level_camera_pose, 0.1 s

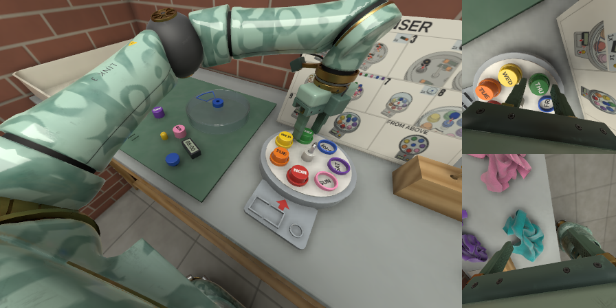R 543 112 -194, 0 100 0, -52 0 -85, 110. L 194 265 298, 0 100 -1, 93 1 37, 49. Base. Head 32 50. Camera 330, 0 77 64, 100 0 0
R636528201500600500448500415110 L549566325500600499593501537049 B500500500 E500500

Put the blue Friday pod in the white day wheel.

L545561326500600499593501538049
